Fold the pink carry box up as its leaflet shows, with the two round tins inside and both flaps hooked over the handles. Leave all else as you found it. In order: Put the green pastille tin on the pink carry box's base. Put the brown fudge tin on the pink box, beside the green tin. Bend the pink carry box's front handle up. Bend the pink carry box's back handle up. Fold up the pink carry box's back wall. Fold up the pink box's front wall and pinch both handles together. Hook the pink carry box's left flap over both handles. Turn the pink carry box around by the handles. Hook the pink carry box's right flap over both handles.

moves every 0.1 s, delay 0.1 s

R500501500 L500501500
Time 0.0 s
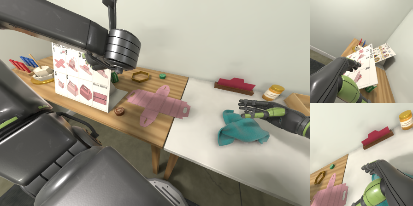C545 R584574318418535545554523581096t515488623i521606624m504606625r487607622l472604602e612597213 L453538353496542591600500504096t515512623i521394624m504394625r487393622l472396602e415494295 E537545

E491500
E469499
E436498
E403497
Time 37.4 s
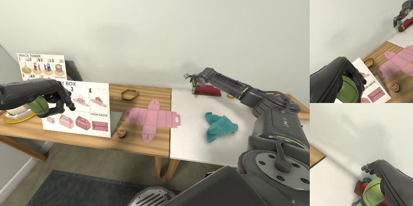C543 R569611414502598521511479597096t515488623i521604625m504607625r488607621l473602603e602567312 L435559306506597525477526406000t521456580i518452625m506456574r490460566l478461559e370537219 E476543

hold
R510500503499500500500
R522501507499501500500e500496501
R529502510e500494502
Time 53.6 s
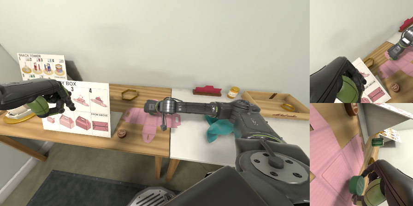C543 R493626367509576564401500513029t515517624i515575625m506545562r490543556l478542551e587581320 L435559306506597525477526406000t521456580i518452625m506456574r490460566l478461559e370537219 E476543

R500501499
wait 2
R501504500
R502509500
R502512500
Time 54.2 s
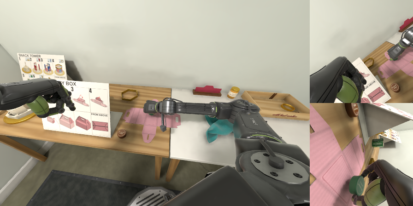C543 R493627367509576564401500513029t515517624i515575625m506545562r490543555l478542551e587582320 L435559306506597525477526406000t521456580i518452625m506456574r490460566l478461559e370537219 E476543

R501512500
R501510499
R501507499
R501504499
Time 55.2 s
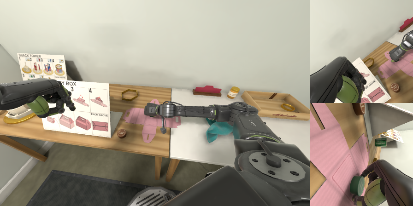C543 R494631367508576564401500513029t514517624i515575626m506545562r490543555l478542551e587584319 L435559306506597525477526406000t521456580i518452625m506456574r490460566l478461559e370537219 E476543

Rt499497500i500503500
R500497499t500495500i501505500
R500490498t500492500i500509500m500499505r500498504l500498504
R498483495500499500500t501495500i500507500m500498507l500499503
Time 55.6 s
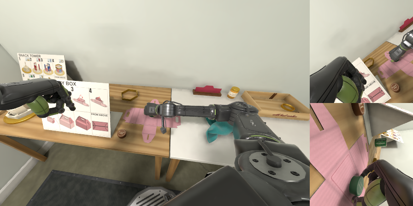C543 R494630367509577564401500513035t514513624i515579626m506545562r490543556l478542551e587583319 L435559306506597525477526406000t521456580i518452625m506456574r490460566l478461559e370537219 E476543

R491481488500496500500i500504500m500498508r500498507l501498506
R485483481499492500500t501500500m500500506l501500503
R479488476499488500500m500501505r500500503l500500503
R476494473499486500500r500500502l500500502
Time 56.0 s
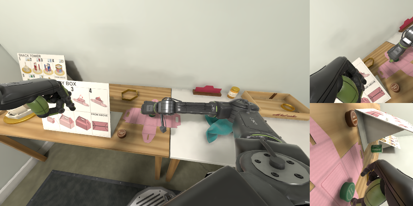C543 R488622359502577564400501502041t515509624i515585626m506543572r490541563l478540557e586580321 L435559306506597525477526406000t521456580i518452625m506456574r490460566l478461560e370537219 E476543

R476497473498484500500m500500502r500500502
R477499474498483499500r500500502
R478500475498482499500r500500502l501500501
R478500475498482500500
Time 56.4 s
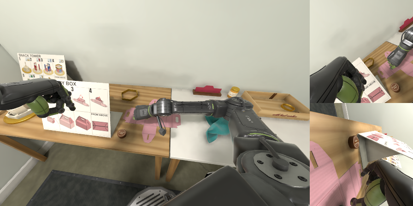C543 R478621349489578561402501480041t515509624i515585626m506544574r490541565l478540558e583580323 L435559306506597525477526406000t521456580i518452625m506456574r490460566l478461559e370537219 E476543

R478500475498483500500r500499501
R478500475498483500500l500499501
R478500475498482500500e483490510
R478500475498482500500
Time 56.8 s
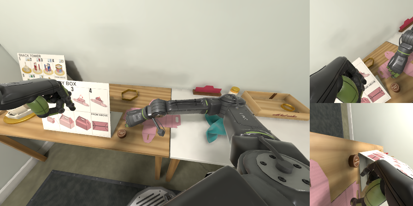C543 R466621337472580553412501452041t515509624i515585626m506544574r490540566l479539559e575577328 L435559306506597525477526406000t521456580i518452625m506456574r490460566l478461559e370537219 E476543

R478500476499483499500
R478500476499483499500
R480500478498485500500
R484500482498488500500
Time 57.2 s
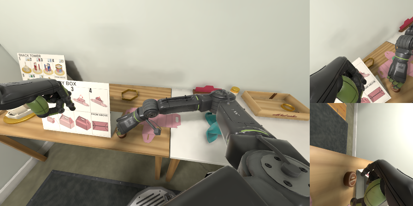C543 R458621328462581544425501434041t515509624i515585626m506544574r490540566l478539560e568575330 L435559305506597525477526406000t521456580i518452625m506456574r490460566l478461559e371537219 E476543

R491500490
hold
hold
hold
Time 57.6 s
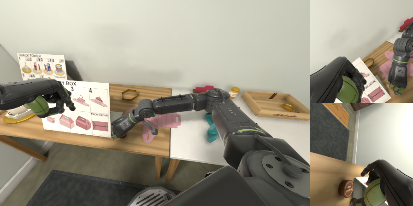C543 R454621324459582540430500428041t515509624i515585626m506544574r490540566l478539560e563575332 L435559305507596525477526406000t521456580i518452625m506456574r490460566l478461559e371537219 E476543

hold
hold
R502501500
hold
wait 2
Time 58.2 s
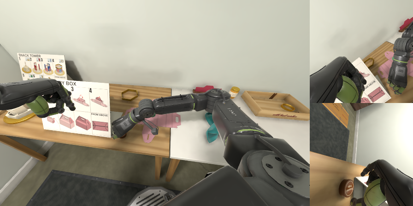C543 R454621324459582540430500429041t515509624i515585626m506544574r490540566l478539560e564575332 L435559305507596525477526406000t521456580i518452625m506456574r490460566l478461559e371537219 E476543

Rt500492500i500508500
hold
hold
Rt500497500
R500505500
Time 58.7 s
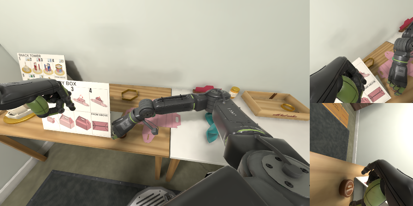C543 R454621324459582540430500429052t515501624i515592626m506544574r490540566l478539560e564575332 L435559305507597525477526406000t521456580i518452625m506456574r490460566l478461559e371537219 E476543

R498514502
R497520504
R497522504
R497520503
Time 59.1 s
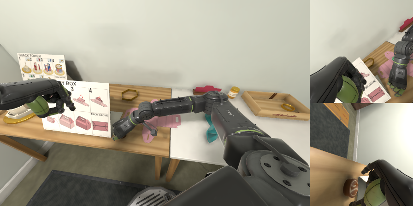C543 R453628326459582540430500429053t515500624i515593626m506544574r490540566l478539560e562579331 L435559305507597525477526406000t521456580i518452625m506456574r490460566l478461559e371537219 E476543

R498515502
R499509501
hold
R500501500
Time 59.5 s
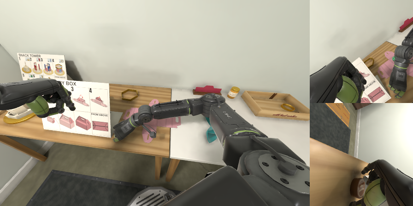C543 R452632327459582540430500429053t515500624i515593626m506544574r490540566l478539560e561581330 L435559305507597525477526406000t521456580i518452625m506456574r490460566l478461559e371537219 E476543

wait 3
R500501500t500506500i500496500
R499501501t500512500i500490500
Ri500490500
R500499500t500511500i500490500
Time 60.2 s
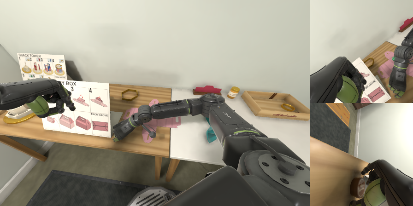C543 R452632327459582540430500429042t515508625i515586626m506544574r490540566l478539560e561581331 L435559305507596525477526406000t521456580i518452625m506456574r490460566l478461559e371537219 E476543

R502493500t500510500i500490500
R505486502t500510500i500489500
R511481506500503500500t500509500i500495500
R519481510500505500500t500500499i500497499
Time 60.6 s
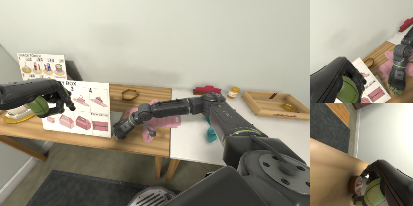C543 R452629328459582540430500429028t515517625i515576626m506544574r490540566l478539560e562579331 L435559305507597525477526406000t521456580i518452625m506456574r490460566l478461559e371537219 E476543

R528485515500509500500t501508498i501487497m500500498r500501498l501501498
R534491519500512500500t501514497i502481496m500500497r500500497l501500497
R538496521500515500500t500503500i499498500m500500501r500500501l500500501
R539499521500516500500t500500501i499502501m500500501r500500501l500500501
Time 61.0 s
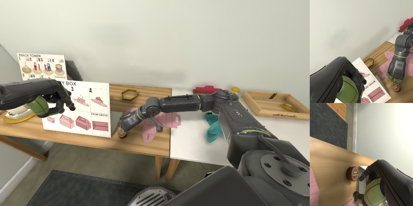C543 R463622334464582545422500438012t516527623i516563624m506543572r490540564l479539558e573575329 L435559305507596525477526406000t521456580i518452625m506456574r490460566l478461559e371537219 E476543

R539501521500516500500t499494502i498510502m500500502r500500502l500500502
R538502521500516500500e529492486
R535504520500515500500
R532506519501514500500t500499500
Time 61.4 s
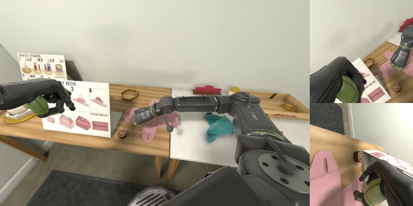C543 R482622345477582553408500461017t515525624i515569625m506543574r490540566l479539560e589573321 L435559305507596525477526406000t521456580i518452625m506456574r490460566l478461559e370537219 E476543

R525508514500511499500
R518508509500507499500
R510505505500504500500
hold
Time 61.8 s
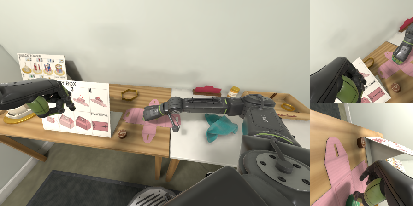C543 R491625351485582555404500474017t515525624i515569625m506543574r490540566l479539560e594573318 L435559306506597525477526406000t521456580i518452625m506456574r490460566l478461559e370537219 E476543

R500501499
hold
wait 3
R499500499
hold
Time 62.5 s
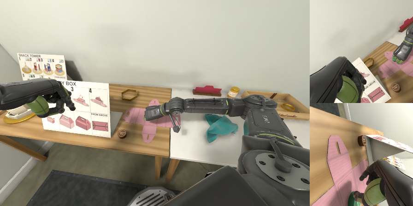C543 R492625351486582555403500475017t515525624i515569625m506543574r490540566l479539560e595573318 L435559306506597525477526406000t521456580i518452625m506456574r490460566l478461559e370537219 E476543

hold
hold
R492497493501497500500t500487500i500512500
R483493486501494500500t500476500i500524500
R474492480500491500500
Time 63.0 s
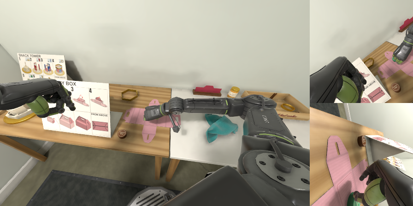C543 R491625350485582555404500473020t515523624i515571625m506543574r490540566l479539560e594573318 L435559306506597525477526406000t521456580i518452625m506456574r490460566l478461559e370537219 E476543

R470493477500489500500
R467496476500486500500
R466498475500485500500
R467500475500484500500
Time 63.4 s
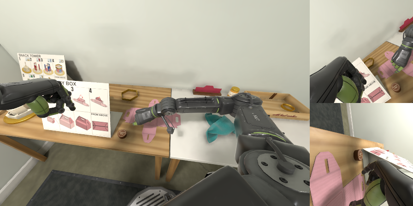C543 R476621340475582552411500455053t515501624i515593625m506543574r490540566l479539560e582575325 L435559306506597525477526406000t521456580i518452625m506456574r490460566l478461559e370537219 E476543

R467500475500484500500
R468500476500485500500e469497513
R470499478500486500500
R475499481500488501500
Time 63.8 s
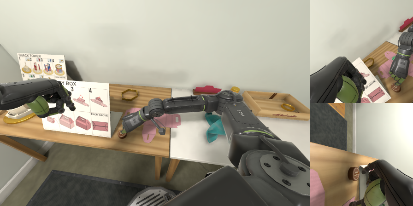C543 R462621329464582545423501436053t515500624i515593625m506543574r490540566l479539560e569574330 L435559305506597525477526406000t521456580i518452625m506456574r490460566l478461559e371537219 E476543

R481500485499491501500
R490501492
hold
R501500500500500500500
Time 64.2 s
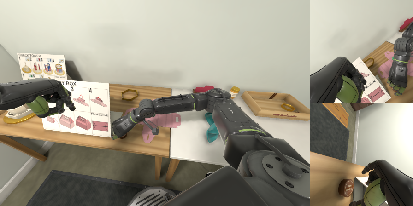C543 R454621324459582540430500428053t515500624i515593625m506543574r490540566l479539560e564575332 L435559305507597525477526406000t521456580i518452625m506456574r490460566l478461559e371537219 E476543

hold
hold
R501501499
hold
R500506500
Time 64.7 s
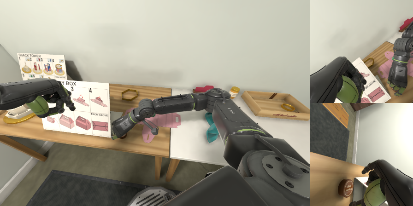C543 R454621324459582540430500428053t515500624i515593625m506543574r490540566l479539560e564575332 L435559305507596525477526406000t521456580i518452625m506456574r490460566l478461559e371537219 E476543

R498514502
R497520504
R497522504
R497520503
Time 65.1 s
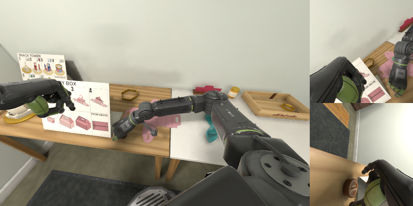C543 R453628326459582540430500428053t515500624i515593625m506543574r490540566l479539560e562578331 L435559305507597525477526406000t521456580i518452625m506456574r490460566l478461559e371537219 E476543

R498515502
R499508502
R500504500
hold
